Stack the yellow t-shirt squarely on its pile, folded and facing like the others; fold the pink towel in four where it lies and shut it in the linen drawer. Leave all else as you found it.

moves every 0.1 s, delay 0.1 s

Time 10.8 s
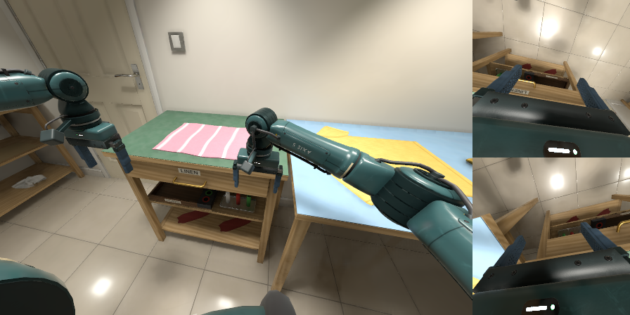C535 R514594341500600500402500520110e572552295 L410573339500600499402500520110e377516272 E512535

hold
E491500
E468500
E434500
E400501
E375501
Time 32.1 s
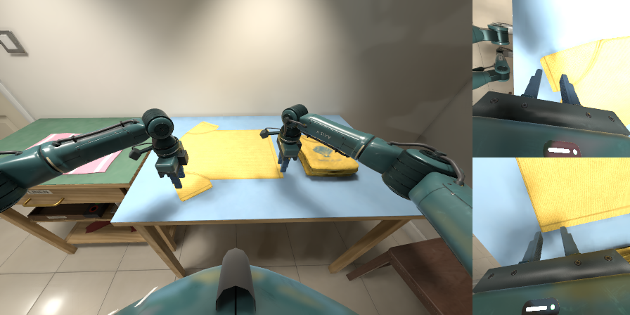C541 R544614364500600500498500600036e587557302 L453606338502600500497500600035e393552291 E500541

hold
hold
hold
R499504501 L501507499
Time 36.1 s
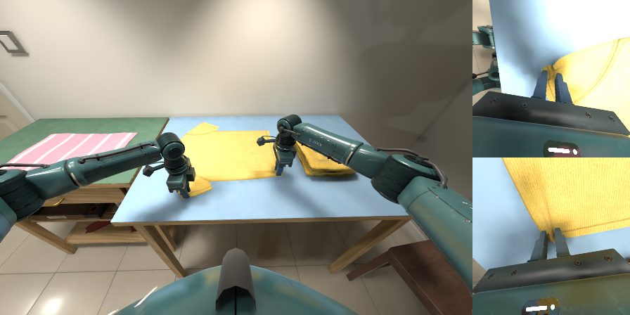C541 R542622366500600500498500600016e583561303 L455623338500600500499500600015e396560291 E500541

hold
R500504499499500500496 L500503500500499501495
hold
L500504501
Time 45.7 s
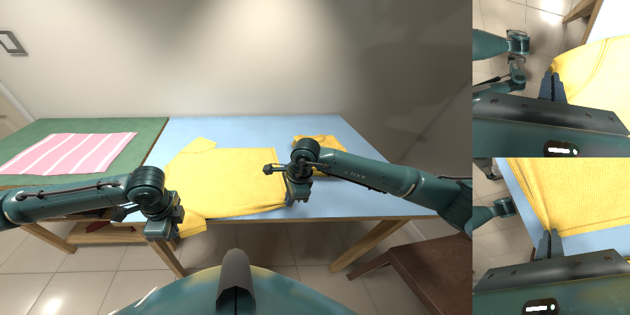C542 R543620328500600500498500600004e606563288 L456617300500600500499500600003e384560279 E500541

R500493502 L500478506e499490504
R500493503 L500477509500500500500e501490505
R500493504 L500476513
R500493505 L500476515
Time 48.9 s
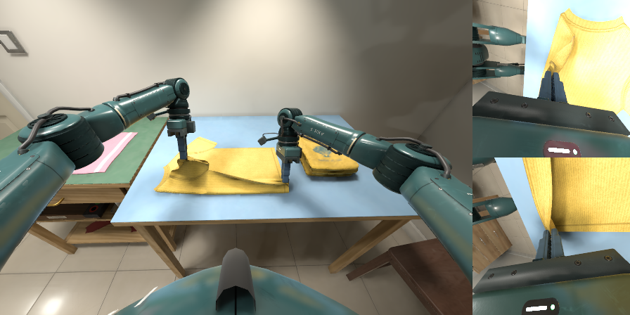C542 R542612345501590457499543590003e582555305 L454594354501591457498543590003e424542308 E500541

R500500495 L500500496 B504500500
R500500494 L500500495 B506500500
R500500493 L500500493 B507500500
R500500492 L500500492 B508500500
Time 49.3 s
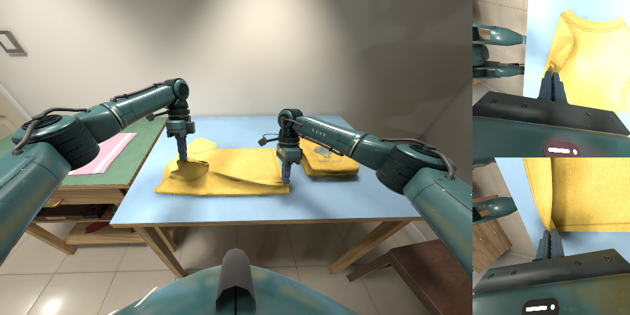C541 R542612343501591457499543590003e584555304 L454594352501591458498542591003e421542307 E500541

R500501491 L500501490 B509500500
R500500489 L500500489 B510500500
R500500488 L500500488 B511500500
R500500488 L500500488 B512500500
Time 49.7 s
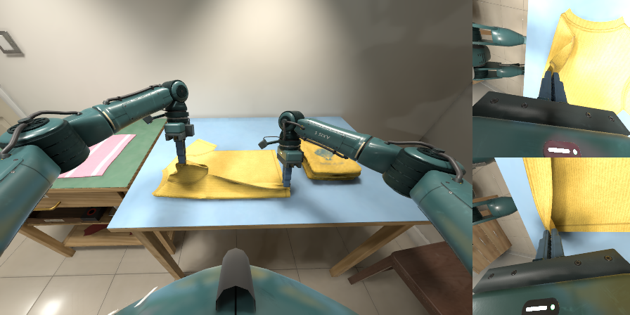C541 R542612338501591458499542591003e588556303 L454594347501591458498542591003e415543306 E500541

R500500487 L500500487 B513500500
R501500486 L500500486 B514500500
R501500485 L500500484 B515500500
R500500484 L500500483 B516500500
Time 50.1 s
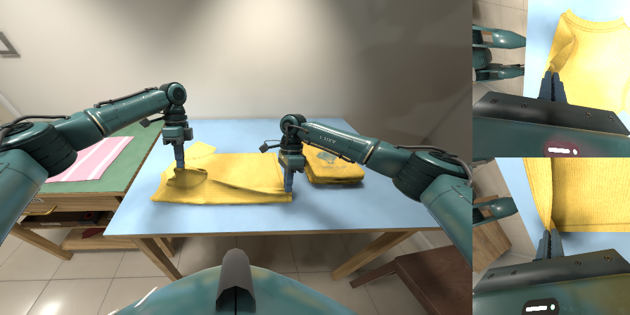C542 R542612334501591458498542591003e591557300 L455594343501591458498542591003e411544304 E500541

R500500483 L500500483 B517500500
R500500483 L500500483 B517500500
R500500482 L500500483 B517500500
R500500482 L500500482 B517500500
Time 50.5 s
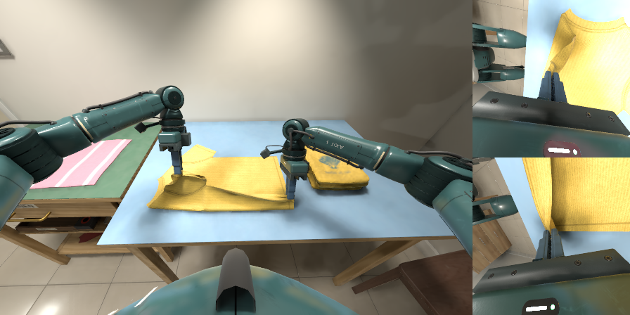C542 R542612326501591458499542591003e597558298 L455594334501591458498542591003e404545301 E500541

R500500482 L500500482e489498494 B517500500
R500500482 L500500482 B518500500
R500500482 L500500483 B518500500
R500500483 L500500483 B518500500
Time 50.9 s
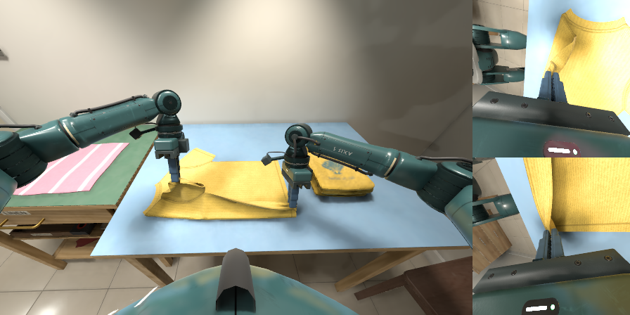C541 R542612319501591457498543590003e600558295 L455594328501591458498542591003e401545298 E500541

R500500483 L500500482 B517500500
R500500483 L500500483 B517500500
R500500482 L500500483 B516500500
R501500484 L500500484 B516500500
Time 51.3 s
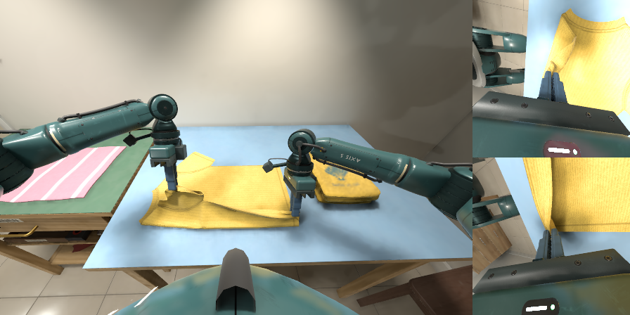C541 R542612311501591458498542591003e604559292 L455593320501591458498542591003e396546295 E500541

R501500484 L500500484 B515500500
R500500486 L500500485 B515500500
R500500486500500499500 L500500486 B514500500
R500500487 L500500487 B513500500
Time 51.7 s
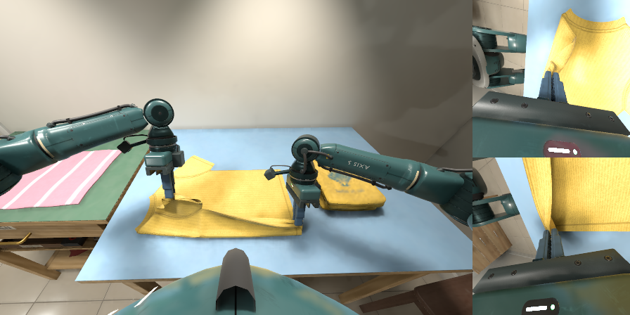C542 R543612305501590457498543590003e606559289 L455594314501591458498542591003e393546292 E500541

R500500488 L500500488 B511500500
R500500489e504498497 L500500489 B511500500
R500500490e503497498 L500500490 B510500500
R500500492 L500500492 B509500500
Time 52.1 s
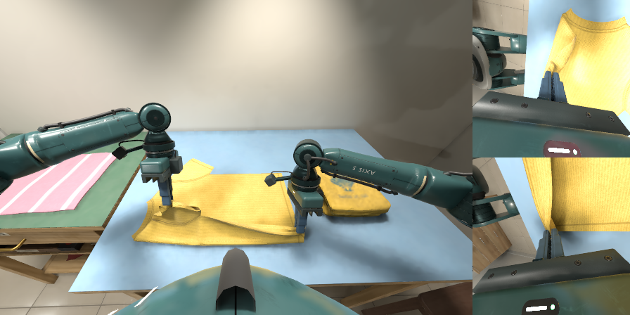C541 R542612300502591458499542591003e608559288 L455594309501591458498542591003e391547291 E500541

R500500492 L500500493 B507500500
R500500493 L500500493 B506500500
R500500495 L500500495 B505500500
R500500497 L500500497
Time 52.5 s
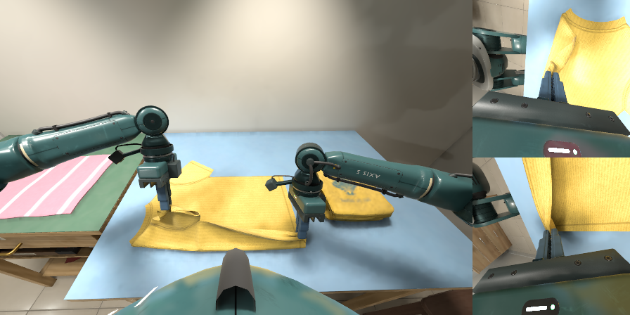C542 R542612297501591458499542591003e609559287 L455594305501591458498542591003e390547289 E500541

R500500498 L500500498 B502500500
hold
hold
hold
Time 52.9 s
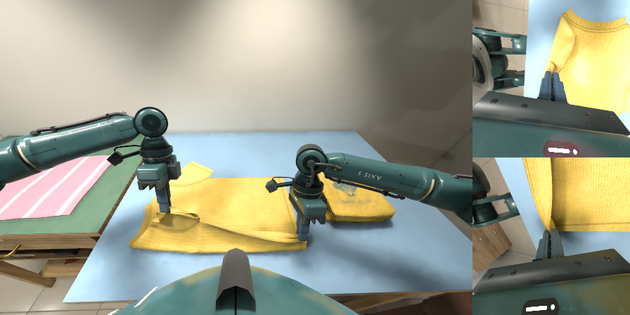C541 R542612296501591458499542591003e609559287 L455594305501591458498542591003e390547289 E500541

hold
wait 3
R500501502496500501500 L500504505496500500500
R500502504492500501500 L499508511492501501500e510500509
R500503506490500500500 L499513517490501501500e515498513
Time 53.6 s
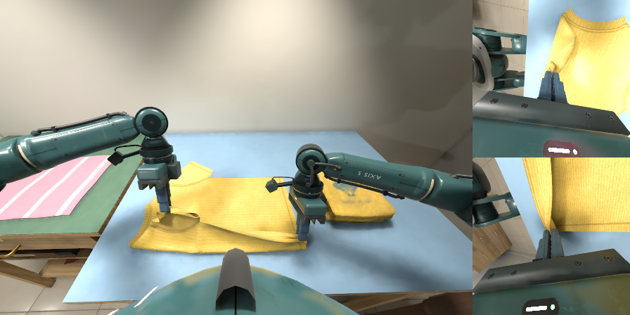C541 R542612296501590456498544590003e609559287 L455594306501590456498544590003e390547290 E500541

R500503507490500500500 L500514520490500500500e517499514
R500504507490500500500 L500516519491500500500e518503513
R500504506491500500500e490499508 L500518519492500500500e518502514
R499505505493500500500e492496508 L500519517493500500500e518503512
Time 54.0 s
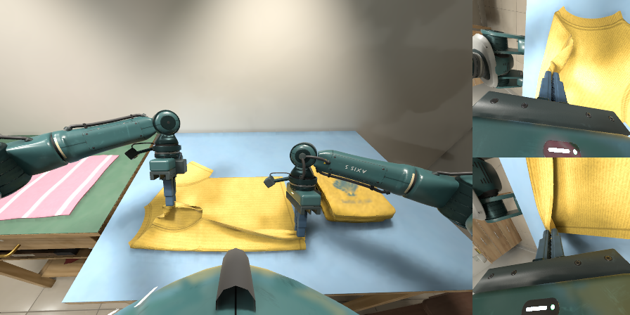C542 R542614299501581442499558581003e604561290 L454601314501581442499558581003e399548297 E500541

R500505505494500500500e493497507 L500520515494500500500
R500505504496500500500 L500520512496500500500
R500505503498500500500 L500520509
R500505502 L500520506
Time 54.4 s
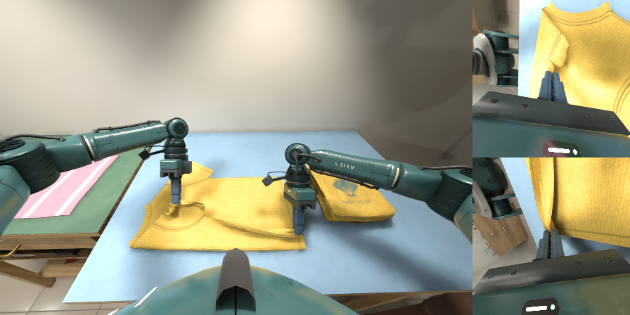C542 R542615301501577436498564577003e602560292 L454608319501577436499564577003e405550300 E500541

R500505501 L500519505
R500504501 L500517503
R500504500 L499513502
R500502500 L499508500
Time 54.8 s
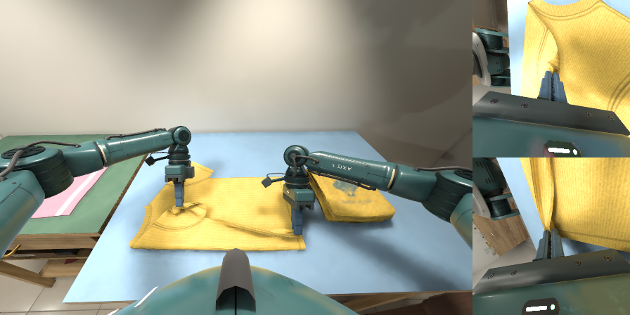C542 R542618301501577436498564577003e601561293 L454616321501577436499564577003e408554300 E500541

L500503500
hold
hold
R500498499 L500492494
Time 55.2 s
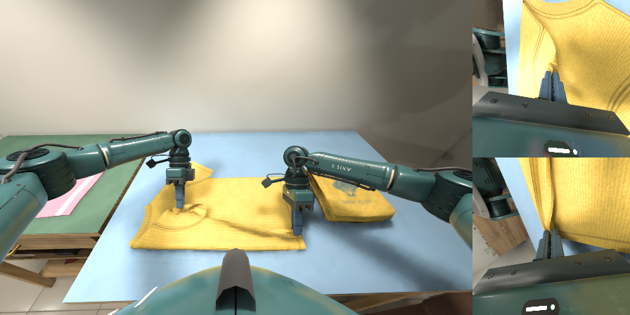C542 R542618301501577436498564577003e601562293 L454618321501577436499564577003e408555300 E500541

R500497498 L501483488
R500495497 L500478485
R500495496 L500478484
R500495495 L500478482e486488494
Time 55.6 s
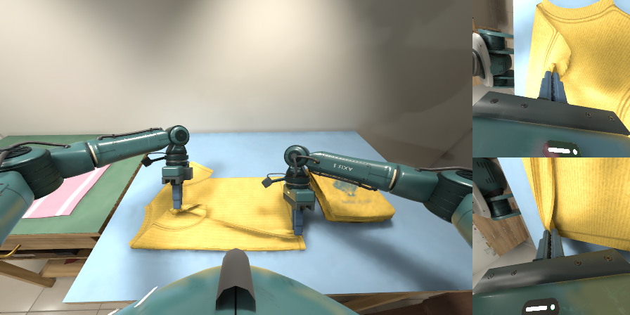C541 R542617301501577436499564577003e602561292 L454611317501577436499564577003e404553299 E500541

R500496494 L501478480
R501495494 L501478479
R501495494 L501478479
R500495493 L500479478
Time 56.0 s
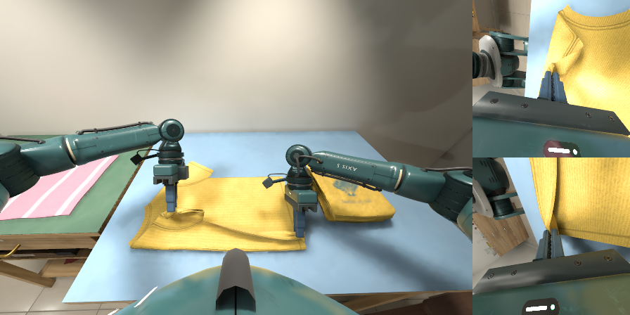C542 R543614298501577436499564577003e603560292 L455602309501577436499564577003e398548296 E500541

R500496492 L500480476499499500500
R500496492 L500481475
R500496491 L500482474
R500496490 L501483473
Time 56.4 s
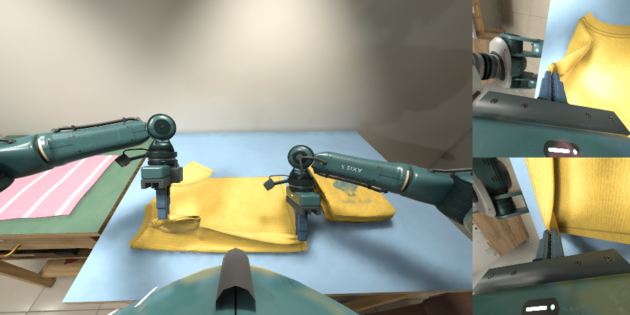C542 R543612294501577436498564577003e605560290 L455593297501577436498564577003e391545291 E500541

R500496489 L501486472e491492492
R500498489 L501492474
R500501490 L500500478
R501504491 L500507484
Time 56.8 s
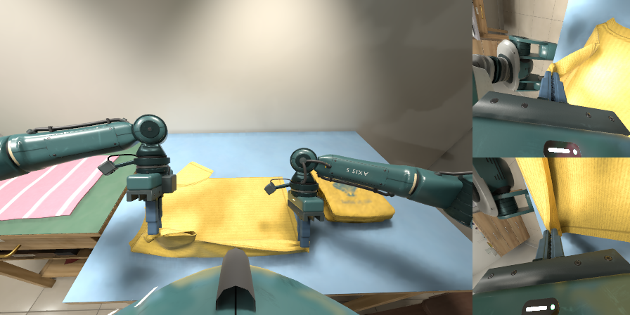C541 R542612291501577436498564577003e607560289 L455589288501577436498564577003e388543288 E500541

R501504494 L500512490
R500504499 L500513501
R499503505 L500514512
R499503509 L500514520
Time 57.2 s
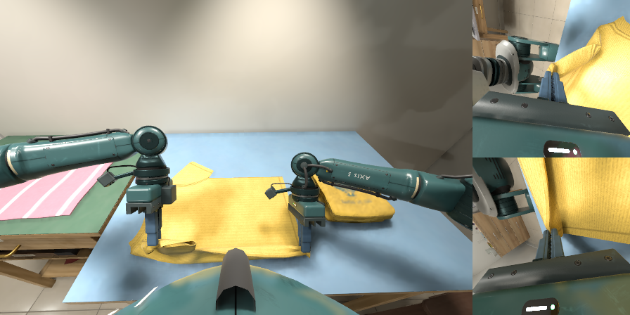C541 R543613289501577436499564577003e608560288 L455594285501577436498564577003e387545287 E500541

R500503510 L499515523
R500503509 L499515523
R500503508 L500515521
R500503507 L500515520
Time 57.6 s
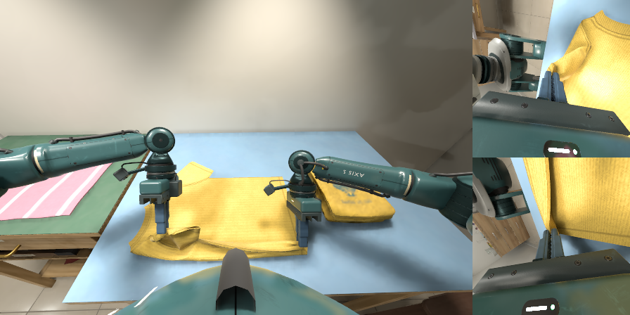C542 R542615293501577436498564577003e606561289 L455600294501576436498565576003e390548290 E500541

R500503507 L500515520500500500500
R500503507 L500515519
R500503506 L500514518e509501507
R500503505 L500514518
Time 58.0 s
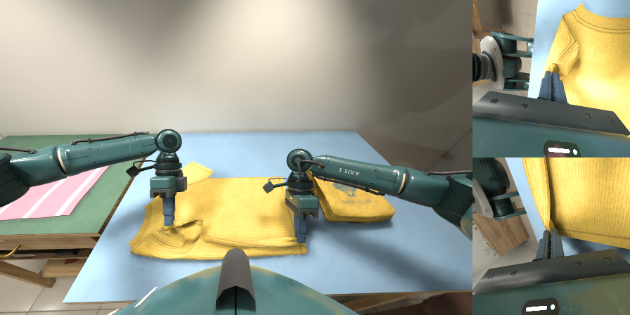C542 R543616296501577436498564577003e604561290 L455607303501576435498565576003e396550294 E500541

R500503505 L499513517
R500503505 L499514516
R500503505 L500513515
R500503504 L500513514
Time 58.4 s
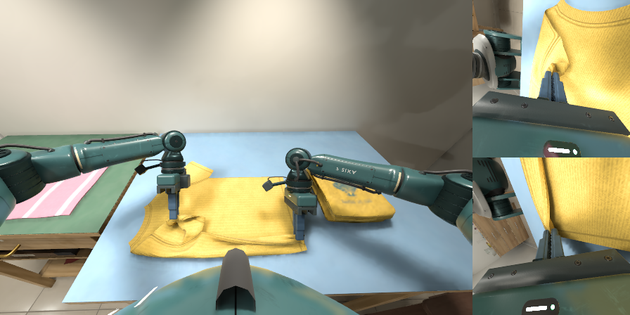C541 R542617298501577436498564577003e603562291 L455612309501576435498565576003e399552296 E500541

R500502503 L500512513
R500502503 L500511512
R500502503 L500510511
L500506507
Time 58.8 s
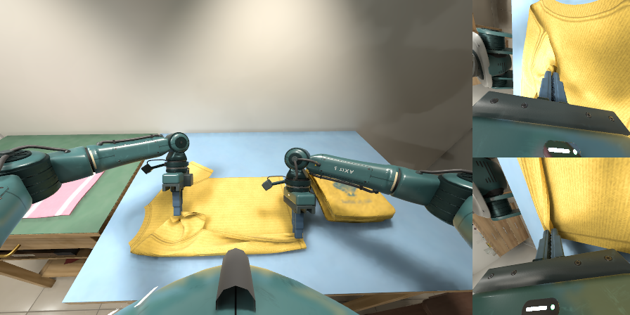C542 R542618299501577436498564577003e602562292 L455617315501576435498565576003e404555298 E500541

hold
L500500500
hold
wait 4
R500500500500500500510 L500500500500500500510
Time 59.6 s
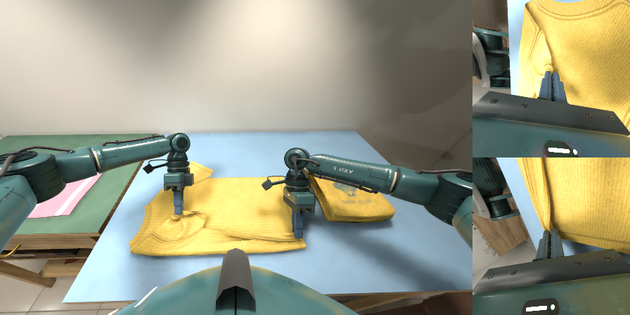C542 R542618299501577436498564577003e602562292 L454618316501576436498564576003e404555298 E500541

R500500500500500500506 L500500500500500500506
R500499500
L500499501500501500507
R500499501499500499506
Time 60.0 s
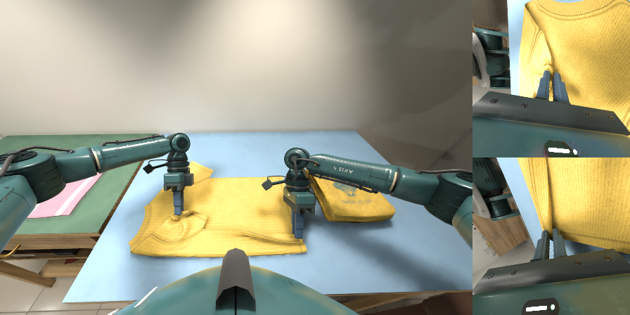C542 R542618299501577436498564577009e602562292 L454618316501576436499564576012e404555298 E500541

R500499501500500499510 L500499501501500500507
R500499502503500500500 L500500502503500500500
R500499503507500501500 L500500503507500500500
R500500505510500500500 L500500505510500500500
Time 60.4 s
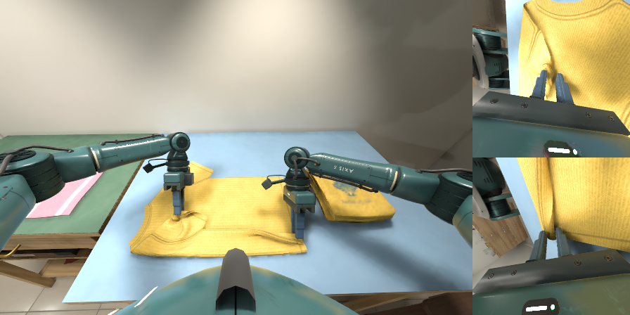C542 R542618300501578438499562578019e602562292 L455618317501578438499562578019e404555298 E500541

R500501507512500500503 L499500507513500500503
R500501509514500500500 L499500509514500500500
R500500510514501500500 L500500510514500500500
R500500512513501500500 L500500512513500500500
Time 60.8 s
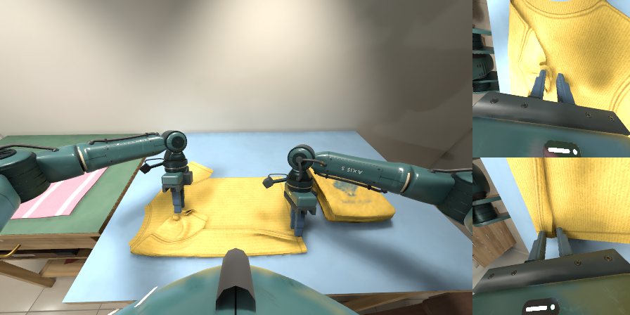C541 R542618304501589455499545589022e606559290 L454618320501590456499544590022e399552296 E500541

R500500513512500501500 L500500514511500500500
R500500515511500500500 L500500516510500500500e497493499
R500500517510500500503 L500500517511500500504
R499500518510500500500 L499499518511500500500
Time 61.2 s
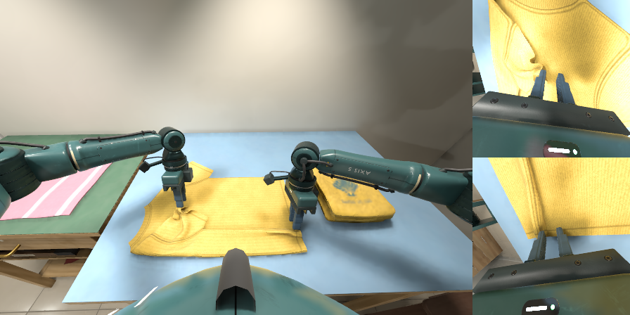C542 R542618310501595470499530595025e607558289 L454618327501596471499529596025e398549295 E500541

R499499519510500500500 L499499518510500500500
R500498518510500500500 L500498518510500500500
R500497518510500500504 L500497517510500500503
R500494517511500500500e503492500 L499494516510500500500
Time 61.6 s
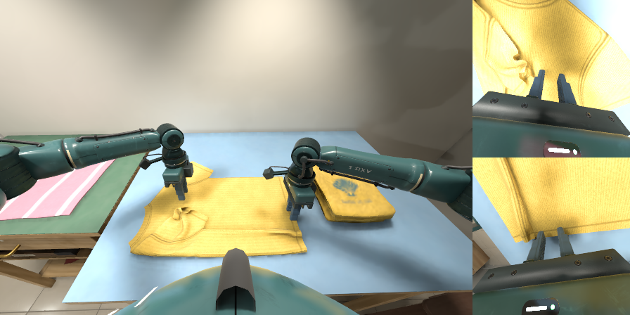C542 R542617317501598482499518598029e607557289 L454617333501599483499517599029e397549295 E500541

R499491516511500501500 L499491515510500500500
R500489515510500500500 L499488514510500501500
R500489513508500500500 L499488513509500501500
R500493509505500500500 L499493508505500500500
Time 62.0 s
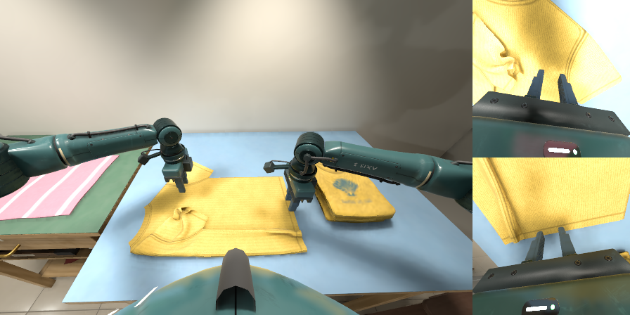C541 R542613323500600497499503600029e608554289 L454613339500600497499503600029e396546294 E500541

hold
hold
hold
R500501511 L499501513
R499501523 L499502527500500500503
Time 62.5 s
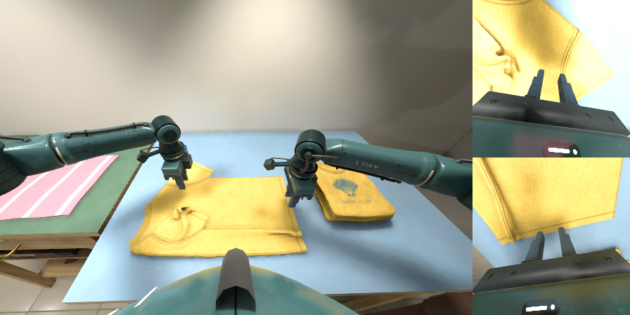C542 R542612325500600500499500600029e608553289 L453612341500600500499500600029e395546294 E500541

R498502531 L499503535e519499513
R499503533 L499503536
R499504533 L498502538
R499504532500499500503 L499504537
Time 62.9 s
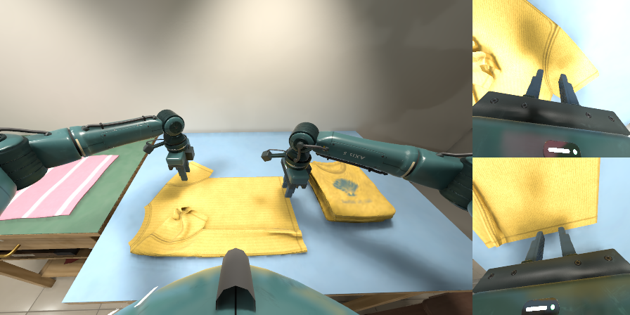C541 R542613338500600499499501600029e602553295 L453613356500600499499501600032e405546300 E500541

R499505529 L499505534501499500500
R499505526 L499506529
R499506520 L499506523
R499506515 L500507517
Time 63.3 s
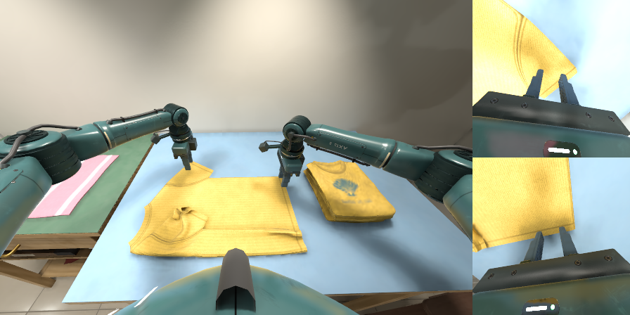C542 R541615350500600499498501600032e595554299 L452616369500600500498500600032e416548305 E500541

R500507510 L500507512
R500508507 L500508509
R500508505 L500508507
R500508504 L500508505
